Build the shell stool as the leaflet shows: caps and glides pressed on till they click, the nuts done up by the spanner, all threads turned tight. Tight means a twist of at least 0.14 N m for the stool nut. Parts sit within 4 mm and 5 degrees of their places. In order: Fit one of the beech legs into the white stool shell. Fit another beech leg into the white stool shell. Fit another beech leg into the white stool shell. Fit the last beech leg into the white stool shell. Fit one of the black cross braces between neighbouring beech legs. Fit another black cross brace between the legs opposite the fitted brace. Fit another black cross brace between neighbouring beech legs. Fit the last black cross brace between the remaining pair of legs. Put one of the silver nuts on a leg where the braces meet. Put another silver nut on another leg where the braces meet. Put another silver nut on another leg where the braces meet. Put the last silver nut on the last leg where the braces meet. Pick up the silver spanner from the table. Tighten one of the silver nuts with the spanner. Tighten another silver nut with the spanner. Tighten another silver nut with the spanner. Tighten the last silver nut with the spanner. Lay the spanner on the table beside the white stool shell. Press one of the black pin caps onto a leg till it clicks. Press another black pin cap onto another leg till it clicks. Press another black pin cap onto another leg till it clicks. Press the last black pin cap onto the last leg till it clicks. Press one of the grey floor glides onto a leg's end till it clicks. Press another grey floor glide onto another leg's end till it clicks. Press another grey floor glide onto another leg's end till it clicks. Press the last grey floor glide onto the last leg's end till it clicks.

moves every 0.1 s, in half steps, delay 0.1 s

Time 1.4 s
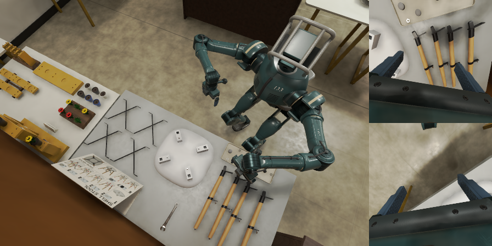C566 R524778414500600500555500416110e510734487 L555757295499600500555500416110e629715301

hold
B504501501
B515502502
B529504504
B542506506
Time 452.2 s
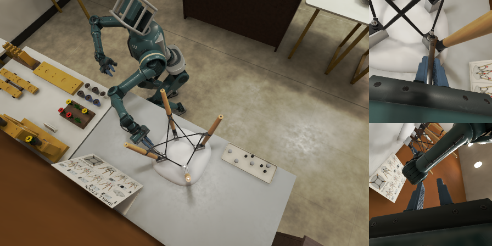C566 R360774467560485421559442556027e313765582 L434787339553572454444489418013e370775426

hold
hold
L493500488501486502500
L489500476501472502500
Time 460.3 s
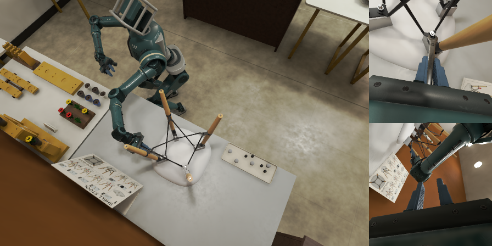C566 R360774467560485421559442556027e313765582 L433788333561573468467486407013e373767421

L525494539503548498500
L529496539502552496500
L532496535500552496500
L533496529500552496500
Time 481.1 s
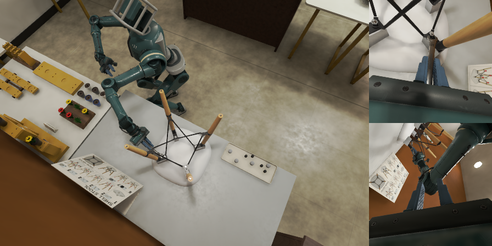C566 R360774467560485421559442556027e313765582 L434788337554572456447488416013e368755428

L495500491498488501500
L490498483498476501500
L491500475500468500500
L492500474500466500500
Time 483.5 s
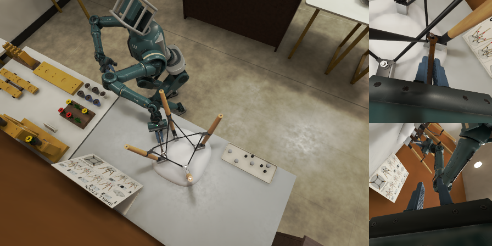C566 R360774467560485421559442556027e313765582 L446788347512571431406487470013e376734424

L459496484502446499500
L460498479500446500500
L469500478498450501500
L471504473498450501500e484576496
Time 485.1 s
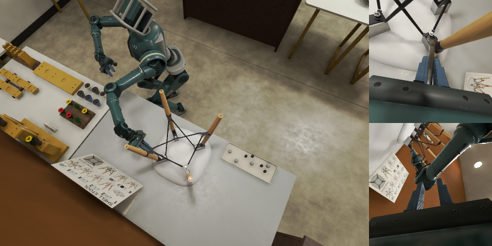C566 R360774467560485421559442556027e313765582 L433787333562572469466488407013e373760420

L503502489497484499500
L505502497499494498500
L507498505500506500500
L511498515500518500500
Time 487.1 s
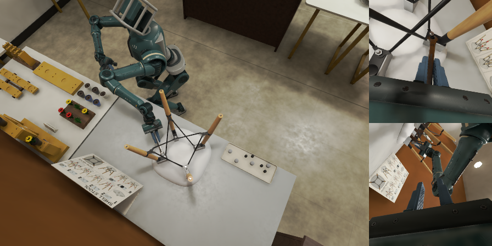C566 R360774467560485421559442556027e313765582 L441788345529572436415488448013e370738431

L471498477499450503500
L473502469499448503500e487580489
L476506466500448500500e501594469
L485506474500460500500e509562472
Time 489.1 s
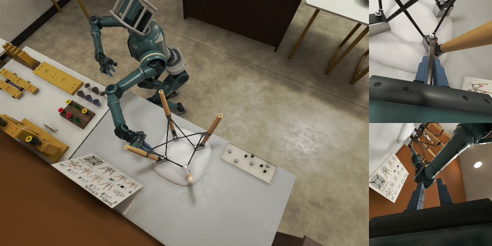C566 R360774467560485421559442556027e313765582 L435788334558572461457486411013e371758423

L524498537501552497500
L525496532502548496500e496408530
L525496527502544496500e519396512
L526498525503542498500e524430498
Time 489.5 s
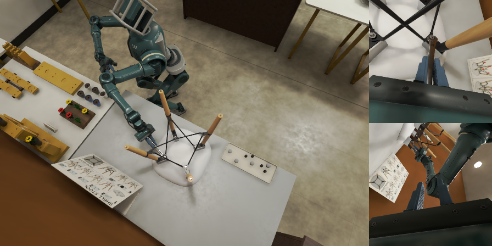C566 R360774467560485421559442556027e313765582 L440788341539571441426486434013e370739430

L529500523503544498500e520480482
L532502519502546496500e521502467
L531502514502546496500
L526502513502538496500
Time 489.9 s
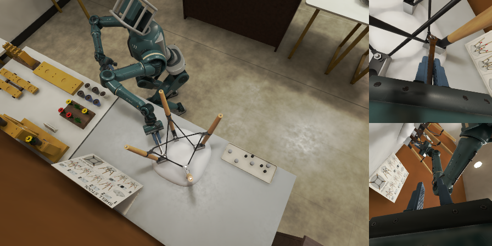C566 R360774467560485421559442556027e313765582 L446788345515571431407486466013e376734424

L511502515501520497500
L490498510502494499500
L471494498502466499500
L461496488502450499500
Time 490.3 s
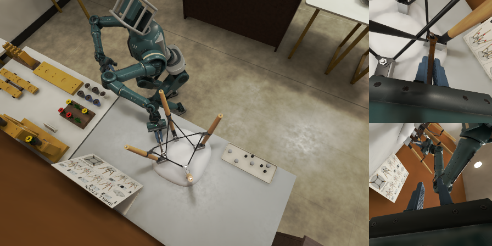C566 R360774467560485421559442556027e313765582 L445788347517571432408487464013e374735426

L460498482500446500500
L467500479498450501500
L473502476498452501500
L475502468499448503500e490590483
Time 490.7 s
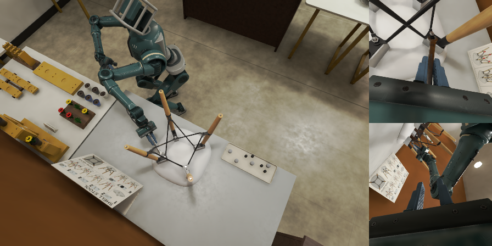C566 R360774467560485421559442556027e313765582 L437787342542571444428488432013e367743432

L477504465499448503500e502592471
L487504477500466500500e510550473
hold
hold
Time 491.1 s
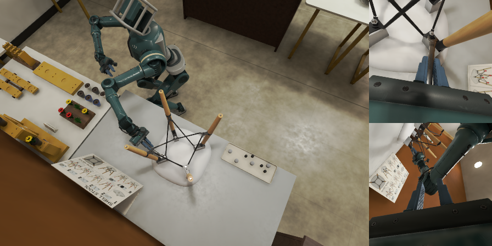C566 R360774467560485421559442556027e313765582 L434788337554571456447488416013e368756428

L501500502
L499500498500498500500
L496500493499492498500
L494500485499484498500
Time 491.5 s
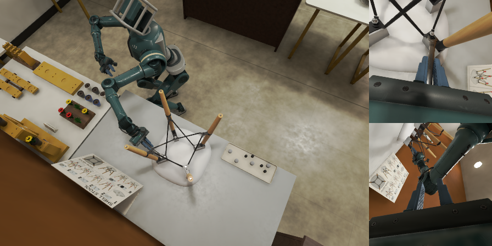C566 R360774467560485421559442556027e313765582 L434788336555571457449488415013e368757427

L493500479500474500500
L493502476500468500500
L497500479498470501500
L500500479498474501500
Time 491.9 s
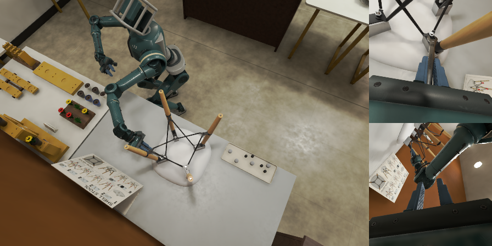C566 R360774467560485421559442556027e313765582 L432788332564571470469488406013e374761419

L502500487500482500500
L507500496
L509498508498508501500
L510498517498520501500
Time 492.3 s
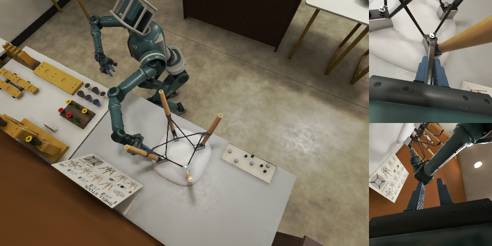C566 R360774467560485421559442556027e313765582 L434788331565571473474487404013e376761417

L509498525500532500500
L513498531502542499500
L517498534502548499500
L522496534502550499500
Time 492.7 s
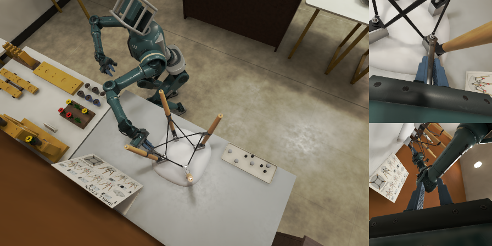C566 R360774467560485421559442556027e313765582 L437788337552571453445486417013e368754427

L524498530501548497500
L524496525502544496500
L527500524502544496500e522440494
L531500522502546496500e525470479
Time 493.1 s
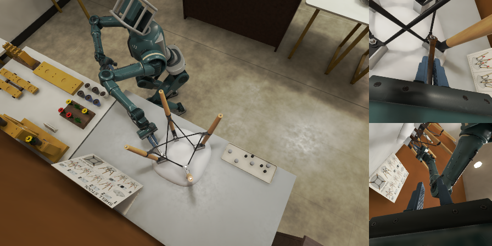C566 R360774467560485421559442556027e313765582 L442788342532571437419486443013e371736430

L533500518502548496500e528488465
L531502514502546496500e537490456
L519502512501532495500e527492471
L501500513
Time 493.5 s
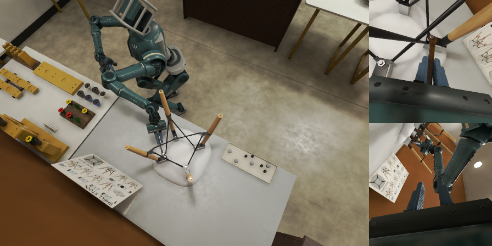C566 R360774467560485421559442556027e313765582 L447788346510570429405486473013e378733422

L482496508502484499500
L467494496501460502500
L461496483501448502500
L466498480500448500500
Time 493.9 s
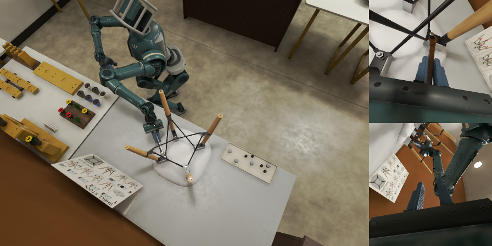C566 R360774467560485421559442556027e313765582 L442787345527571435414487451013e371735430

L470500480500452500500
L471504473498450501500e477592497
L473506465498446501500e490610478
L479506468500452500500e507582468
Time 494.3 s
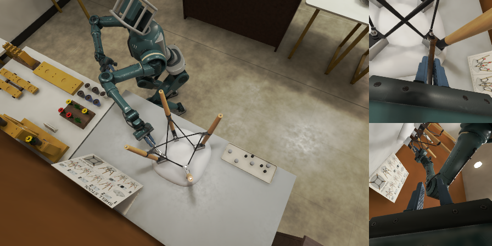C566 R360774467560485421559442556027e313765582 L435788339549571450438488422013e367752430

L492500486498474501500
hold
L501500502
hold
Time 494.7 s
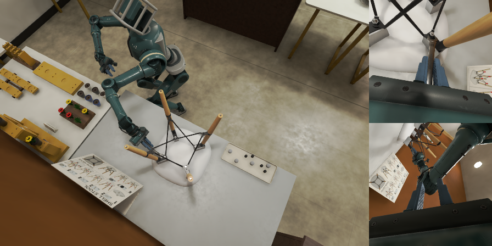C566 R360774467560485421559442556027e313765582 L434788337555571455448487416013e368756428

L498500497500496500500
L494498485500484500500
L492498477503474501500
L492500474502468499500
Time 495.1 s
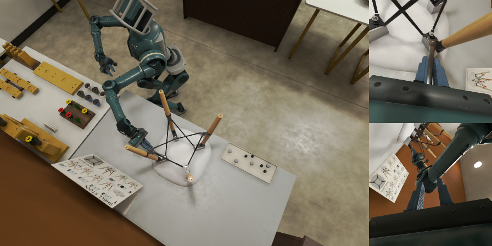C566 R360774467560485421559442556027e313765582 L433787334559571462457488410013e370759424

L494500473500466500500
L496500477498470501500
L502500483498478501500
L504500491497486499500
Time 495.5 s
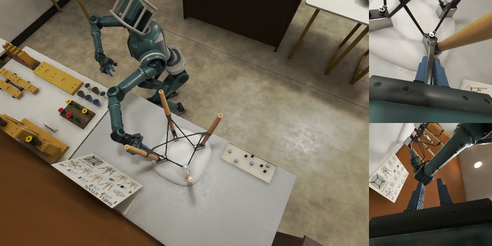C566 R360774467560485421559442556027e313765582 L432787330566571477479488403013e378761415

L506500499498498501500
L508500509500512500500
L509498520500524500500
L510498529500538500500
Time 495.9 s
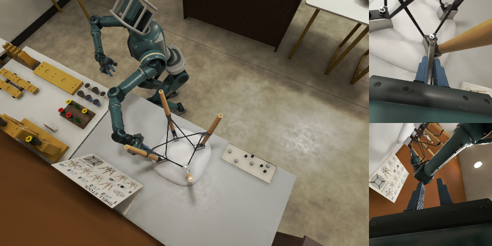C566 R360774467560485421559442556027e313765582 L434788331564571472472487405013e375761418

L515498538500548500500
L519498537502552499500
L523496533502550499500
L525494527502546499500e502406524
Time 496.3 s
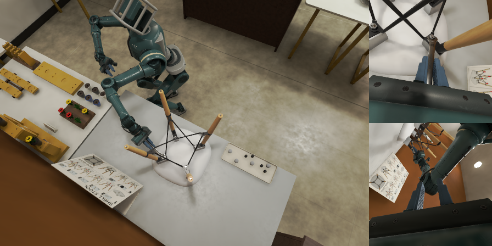C566 R360774467560485421559442556027e313765582 L438788339547571448437486424013e368749429

L526498525502544496500e519402512
L527500524502544496500e521442497
L528500521502544496500e519492477
L529500518502546496500e522500466
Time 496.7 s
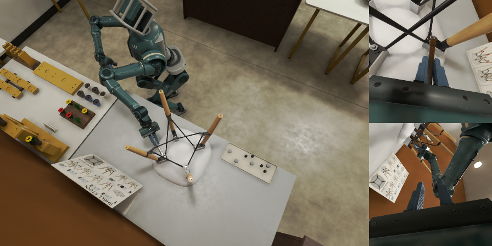C566 R360774467560485421559442556027e313765582 L443788343526571434414486451013e372736428

L532502516502548496500
L521502513501534497500
L504500514
L482498508502484496500
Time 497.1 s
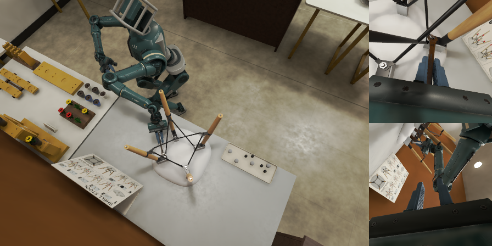C566 R360774467560485421559442556027e313765582 L447788346509571430405486474013e378734422

L465494495503458498500
L459496484502448499500
L465498479500448500500
L471500477498450501500
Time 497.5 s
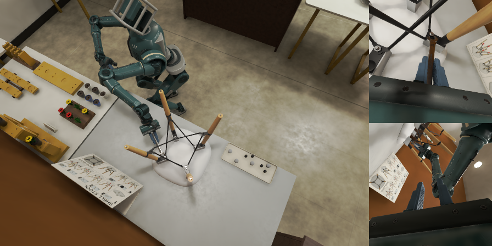C566 R360774467560485421559442556027e313765582 L440787344533572439419489443013e369738431

L470504471498448501500e481592495
L470506464498444501500e495610475
L481506472498454501500
L496500489498478501500
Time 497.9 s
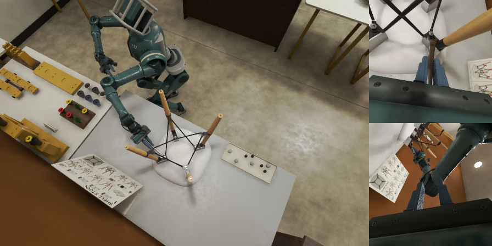C566 R360774467560485421559442556027e313765582 L434788337554571455446488417013e368757428

L499498498498494501500
hold
hold
hold
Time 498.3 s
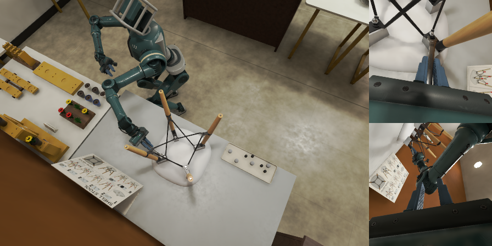C566 R360774467560485421559442556027e313765582 L434788337555571456448488415013e368757427

L499500494500494500500
L495500487500486500500
L493500479500476500500
L493500476500470500500
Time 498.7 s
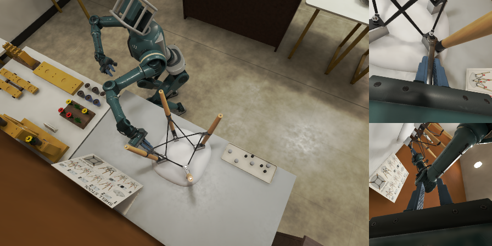C566 R360774467560485421559442556027e313765582 L433787334559571462457488410013e370760424

L496500477500470500500
L501500481500474500500
L505502488497484499500
L507500496498494501500
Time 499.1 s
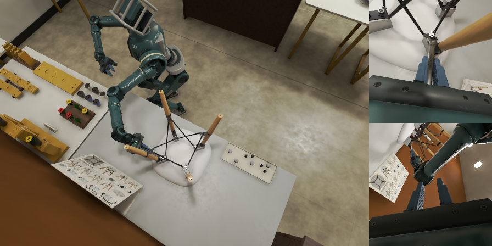C566 R360774467560485421559442556027e313765582 L433788330566571474476488404013e376762416

L506498506500506500500
L509498516500520500500
L510498526500534500500
L513498531500542500500
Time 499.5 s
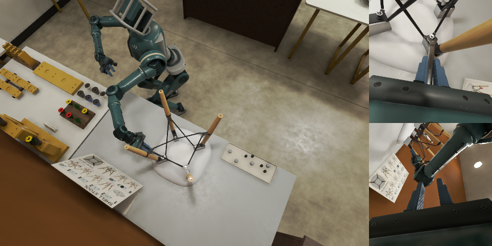C566 R360774467560485421559442556027e313765582 L435788333561571465462487409013e372760422

L519498533502546499500
L523498533502548499500
L526496529502548499500
L526496525502546496500
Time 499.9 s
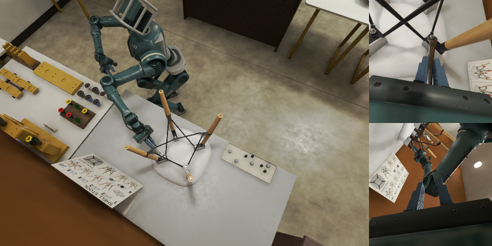C566 R360774467560485421559442556027e313765582 L439788340542571444430486430013e368745430

L527500524502546496500e519448494
L531502522502548496500e525480474
L532502519502548496500
L530502515502546496500
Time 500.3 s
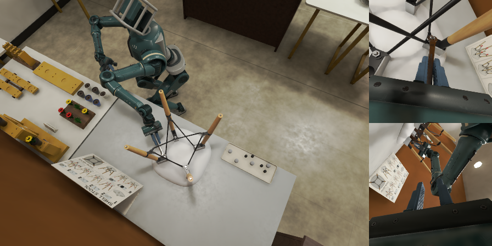C566 R360774467560485421559442556027e313765582 L445788344518570431409486461013e374737425

L515500514502528496500
L498498513
L478496506501478497500
L463496491502454499500
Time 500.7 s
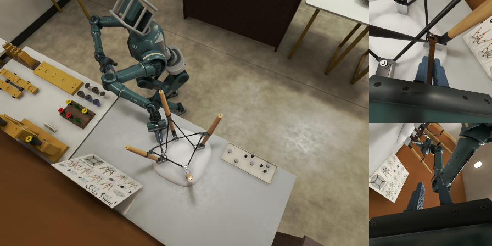C566 R360774467560485421559442556027e313765582 L445788347515571431407487466013e374737425

L461498483500448500500
L466498478500448500500
L471500477499450503500
L471502470498448501500e488580491
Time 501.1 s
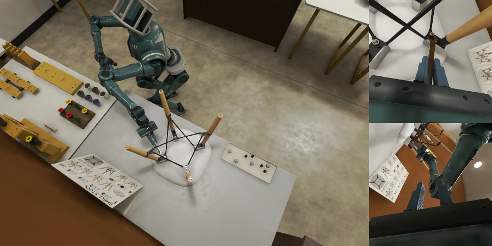C566 R360774467560485421559442556027e313765582 L438787342540571443426488433013e367744432

L475506464498446501500e502592471
L483506471500458500500
L496500489
L500498500498496501500
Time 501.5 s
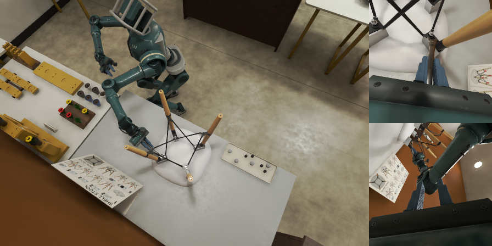C566 R360774467560485421559442556027e313765582 L434788336555571457448489415013e368757427

hold
hold
L495500491498488501500
L491500480498474501500
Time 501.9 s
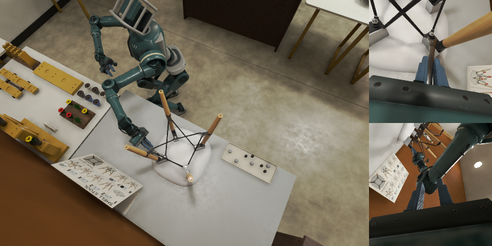C566 R360774467560485421559442556027e313765582 L434787336556571458451487414013e369758426

L491500473500466500500
L494500473500464500500
L496500477500470500500
L500500479500474500500
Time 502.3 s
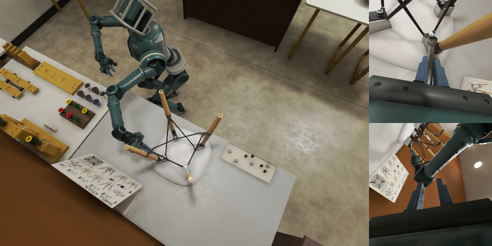C566 R360774467560485421559442556027e313765582 L432787330565571474475488404013e376762416

L505500488498484501500
L507500496498492501500
L508500509500504500500
L509498520502518499500
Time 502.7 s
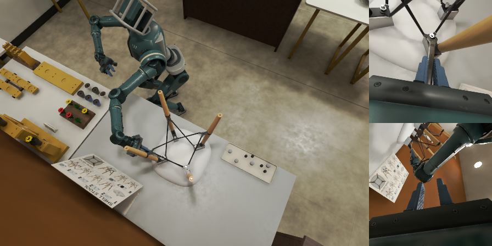C566 R360774467560485421559442556027e313765582 L433788329566571476480487403013e378762414

L510498529502532499500
L515498538502544499500
L518496540502550499500
L522496538502550499500
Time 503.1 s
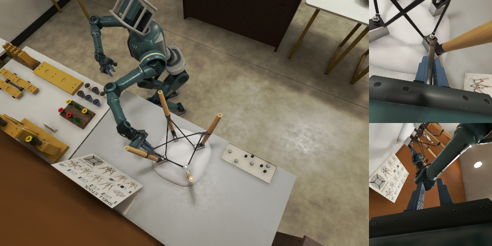C566 R360774467560485421559442556027e313765582 L436788336554571455449486415013e369756426

L524496534502550496500
L527496531502548496500
L529498527502546496500e517444497
L532500523501546497500e520476482
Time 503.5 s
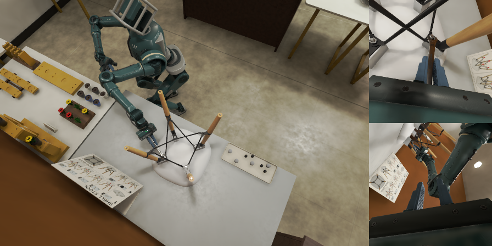C566 R360774467560485422559442556027e313765582 L441788342533571438420486442013e370740429

L533500521501546497500e526486469
L535500517502548496500e538480457
L522500515501536495500
L505500516500514496500
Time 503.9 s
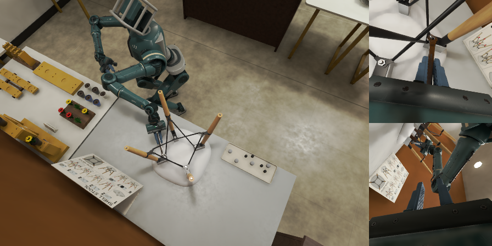C566 R360774467560485421559442556027e313765582 L447788345510570430405486473013e377736421

L484498509501486497500
L467496496502460499500
L462496485503448501500
L464498481500448500500
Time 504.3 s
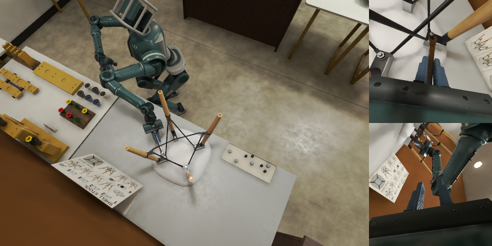C566 R360774467560485421559442556027e313765582 L442787345527571435414488451013e370739430

L469502478498450501500
L471504473498450501500e485572497
L473504465498446501500e499588475
L479504468500452500500e512572465
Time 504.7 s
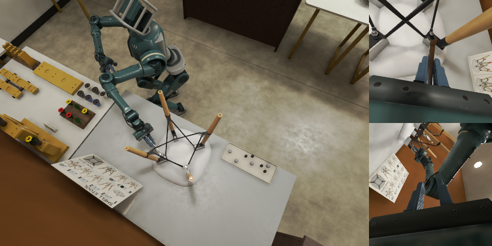C566 R360774467560485421559442556027e313765582 L435788339550571450438488422013e367753430

L494500485498474501500e510534478
Le503508494
L501500502
L497502499500498500500
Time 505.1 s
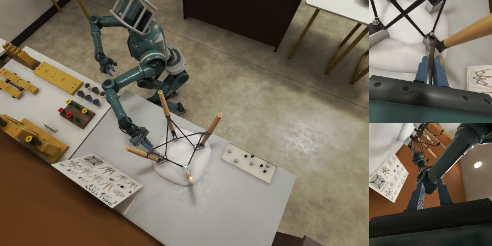C566 R360774467560485421559442556027e313765582 L434788337555571455448487416013e368758427

hold
hold
L502498499
L500498493500496500500
